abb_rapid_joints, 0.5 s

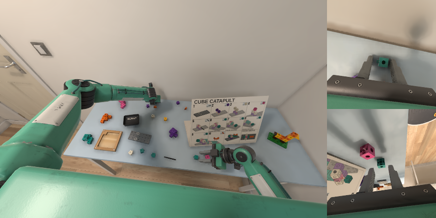R joints -15 35 -11 124 64 -72 123, 365 -177 822, 12 67 -73, -99 16 -3, 32. L joints 76 21 -113 67 54 -45 -108, 770 150 797, 51 1 -86, 3 -100 1, 40. Torso joints 701. Base. Head 6 50. Camera 131 8 1488, 64 7 -77, 11 -99 0
T_ROB_R: MoveAbsJ [-14.7,35.5,-11.5,124.5,64.3,-71.9,123.2], vmax, fine, tool0;
T_ROB_R: g_MoveTo 32.1;
T_ROB_L: MoveAbsJ [76.4,21.2,-112.6,67.2,54.4,-44.5,-107.7], vmax, fine, tool0;
T_ROB_L: g_MoveTo 40.1;
Set_torso [701.1];
Set_base [0.0,0.0,0.0];
Set_head [6.2,50.0];

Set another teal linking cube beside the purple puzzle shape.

T_ROB_L: MoveAbsJ [76.4,21.1,-112.6,67.1,54.5,-44.5,-107.8], vmax, fine, tool0;
T_ROB_L: g_MoveTo 0.1;
Set_base [0.0,0.1,0.0];
